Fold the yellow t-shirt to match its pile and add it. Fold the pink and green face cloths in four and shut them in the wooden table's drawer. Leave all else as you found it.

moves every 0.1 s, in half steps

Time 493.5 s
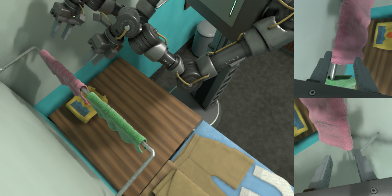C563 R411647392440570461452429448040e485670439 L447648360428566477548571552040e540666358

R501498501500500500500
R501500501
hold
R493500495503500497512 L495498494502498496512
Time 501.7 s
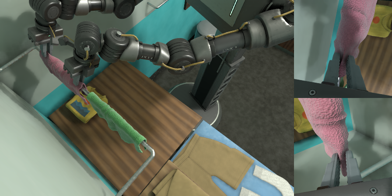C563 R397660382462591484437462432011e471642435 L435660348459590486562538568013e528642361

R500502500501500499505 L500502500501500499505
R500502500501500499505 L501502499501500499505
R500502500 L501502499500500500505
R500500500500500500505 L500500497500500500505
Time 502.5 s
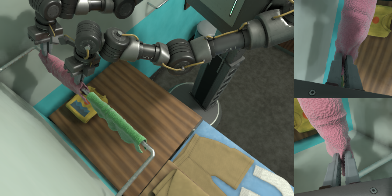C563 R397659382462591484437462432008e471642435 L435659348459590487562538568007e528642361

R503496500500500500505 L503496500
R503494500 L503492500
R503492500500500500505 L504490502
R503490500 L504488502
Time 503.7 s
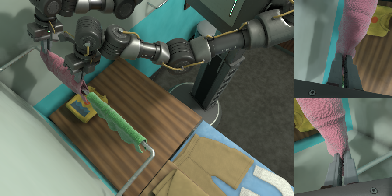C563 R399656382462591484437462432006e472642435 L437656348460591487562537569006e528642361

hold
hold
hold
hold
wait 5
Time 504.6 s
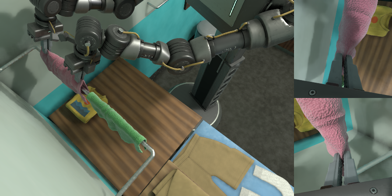C563 R399656382462591484437462432006e472642435 L437656348460591487562538569006e528642361

hold
hold
R500498500500500500490 L501500501500500500490
hold
hold
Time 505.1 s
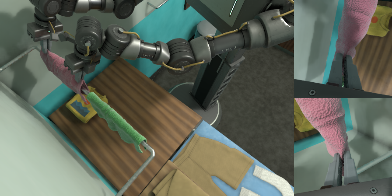C563 R399656382462591484437462432005e472642435 L437656348460591487562538569005e528642362

R503500500 Le499490490
hold
L501498499500500500500e497476484
R500500500 Le495472486
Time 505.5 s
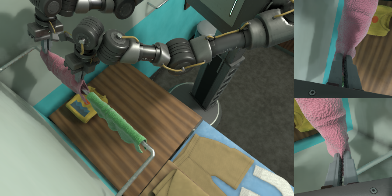C563 R399656382462591484437462432005e472642435 L437656348460590486562538568005e528639359

Le497470481
L500500500e495464483
Le495460483
Le497454479
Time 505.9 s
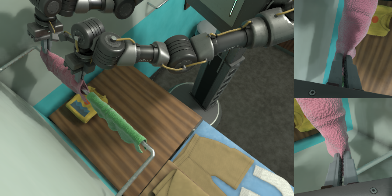C563 R399656382462591484437462432005e472642435 L437656348460590486562538569005e527632356

Le497448479
Le498442483
Le499442484
Le502442490
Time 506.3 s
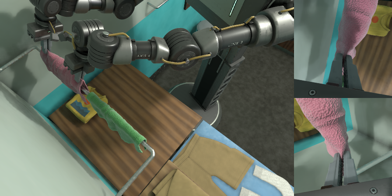C563 R399656382462591484437462432005e472642435 L437656348460590486562538568005e526621352

Le497440494
Le501442501
Le498446510
Le499450517
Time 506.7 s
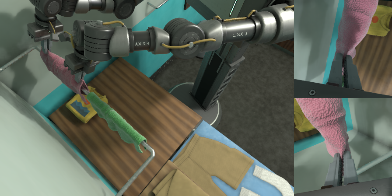C563 R399656382462591484437462432005e472642435 L437656348460591486562538569005e526609352

L501498501e496452525
Le497458532
R501496501 L501494501499500501500e499470528
R504484504496500504500 L503482503494500505500
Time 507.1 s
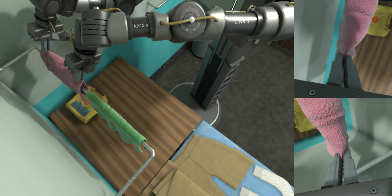C563 R399655383462591484438462432005e472642435 L437655348459590485562539568005e526601358

R508474506490500509500 L507474507491502508500
R511470509488500511500 L512474508490502509500
R512470511489500512500 L512470508488500511500
R512472511489500512500 L511472509487500512500e507494469
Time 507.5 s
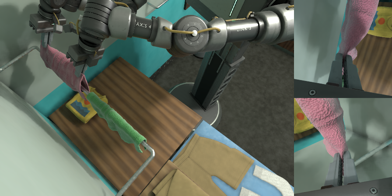C563 R401649384454586477441451435005e473648435 L439649350452585479559549564005e527605349

R512476513488500511500 L511472512487500512500e510476472
R511476515488500511500 L512476513488500511500e514470474
R512478513488500511500 L513478515488500511500e510472481
R514478512488500511500 L516482512487500509500e511474485
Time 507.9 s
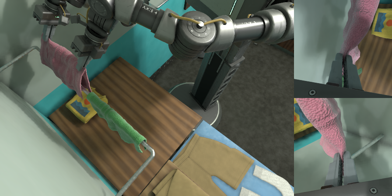C563 R403644387448580469446441440005e476654436 L441644353445578471554560559005e530600344

R516482512488500511500 L516482512490500509500e511476488
R518482514488500511500 L516482512490500509500e510476491
R518482517488500511500 L519482515488500511500e507474493
R519482518488500511500 L520482517488500511500e507470496
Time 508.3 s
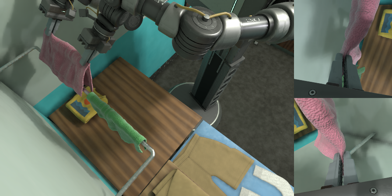C563 R407641390442572463450432446005e480660436 L445641355439571465549569554005e532595342

R519484518488500511500 L520484517488500511500e508466500
R520486517488500511500 L522484518488500511500e508464506
R520488517487500512500 L523486517487500509500e508464512
R522490518487500512500 L523490517487500509500e506464516
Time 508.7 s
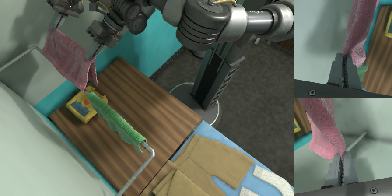C563 R411638394436564456457424452005e484666436 L450638359434563459544577547005e534587343

R522492518488500511500 L523492517488500511500e506462519
R523496520491500508500 L526496520490500509500e506462522
R525500518493500507500 L527500518493500507500e504466526
R527502518494500505500e524526503 L529502520494500505500e503468527
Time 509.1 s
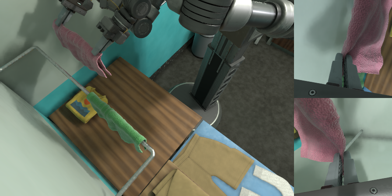C563 R416637398433557452461418457005e490672435 L455638363430556455539582542005e535580347

R529504517494500505500 L529502517494500505500e503470530
R530506519494500505500 L530506519493500504500e502470536
R532508520494500505500 L533508519493500504500e502470541
R534512520494500505500 L536510519494500505500e503470545
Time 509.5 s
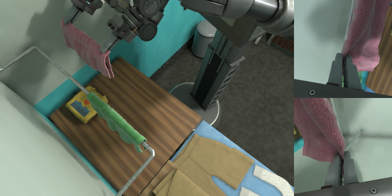C563 R423639402431552450465415461005e496677435 L462639366428551453536585538005e536573354

R534512520493500507500 L536514519494500505500e503474551
R536514519493500507500e538534509 L536516519494500505500e500478557
R532514517494500505500e532534520 L533514516494498505500e500482557
R518510511e519522515 L521508511e499490538
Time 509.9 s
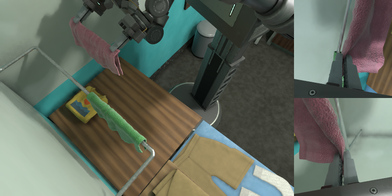C563 R430642406429547448468412465005e504684436 L469642370426546450532588535005e536568365

Re507508505 L507504505
hold
hold
hold
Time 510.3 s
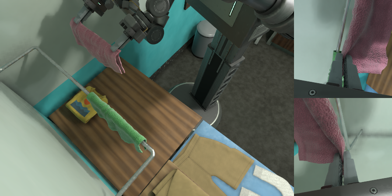C563 R430642406429547448468412465005e505685437 L469643370427546450532588535005e536568367

hold
R503498503 L503498503499500501500
hold
R501500499
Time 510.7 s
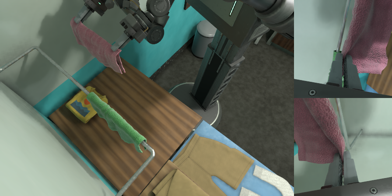C563 R430642406429547448468412465005e505685437 L470642370426546450532588534005e536568367

hold
R501500499
L501498499
hold
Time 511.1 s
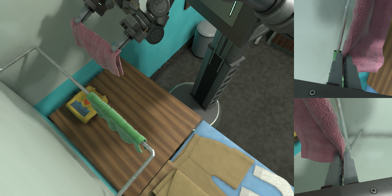C563 R430642406429547448468412465005e505685437 L470642370426546450532588534005e536568367

hold
hold
hold
hold
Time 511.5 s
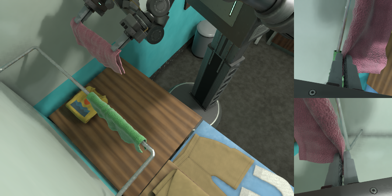C563 R430642406429547448468412465005e505685437 L470642370426546450532588534005e536568367

hold
hold
hold
hold
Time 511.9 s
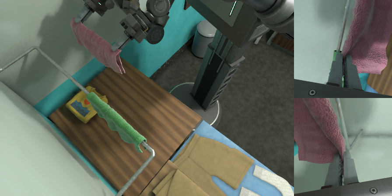C563 R430642406429547448468412465005e505685437 L470642370426546450532588534005e536568367

hold
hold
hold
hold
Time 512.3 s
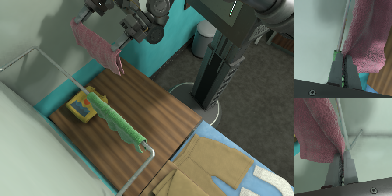C563 R430642406429547448468412465005e505685437 L470642370426546450532588534005e536568367

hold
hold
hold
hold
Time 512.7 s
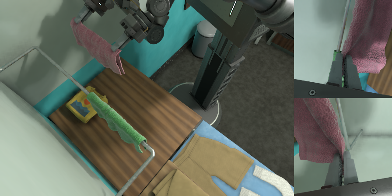C563 R430642406429547448468412465005e505685437 L470642370426546450532588534005e536568367

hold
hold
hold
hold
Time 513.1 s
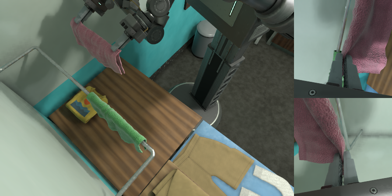C563 R430642406429547448468412465005e505685437 L470642370426546450532588534005e536568367

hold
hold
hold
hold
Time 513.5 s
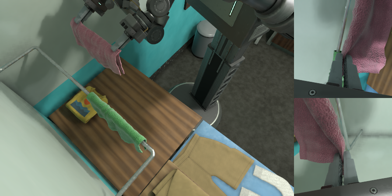C563 R430642406429547448468412465005e505685437 L470642370426546450532588534005e536568367

R513518496501500499500 L513518496503502497500e503494503
R526536493504500496500 L527534492506502495500e507488505
R532544490506500495500 L533542489506500495500e505490506
R532544488505498493500 L532542488507500493500e501500499
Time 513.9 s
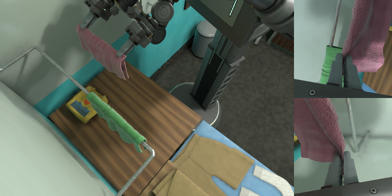C563 R435649404430551449465414462005e508689441 L475649368428550452535586537005e537567368

R529544487505498493500 L530546486507500493500e499500493
R528546486506498492500 L531546483507500493500e496508487
R526548484507498493500 L529548485507500493500e493516480
R526548484507498493500 L528548483509500495500e493520474
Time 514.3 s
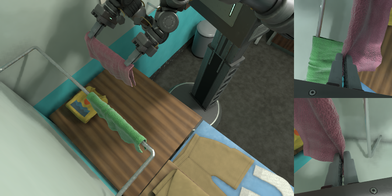C563 R441659401434556451462418458005e512694445 L481659365430556456539582542005e536569365

R526548484505498493500 L528548483509500495500e492522473
R526550484506498492500 L528548483507502493500e492524470
R525550483506500492500 L526548482507502493500e493528466
R524550481506498492500 L525550480507500493500e492538456
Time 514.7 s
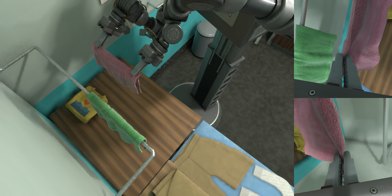C563 R446670398437562453457422454005e515698451 L486670361432561460543578546005e534574359

R522552480505498493500 L524552481507500493500
R524552479506498492500 L524552479507500493500
R522554480507498493500 L524552479507500493500
R521552478506498492500 L522552477507500493500
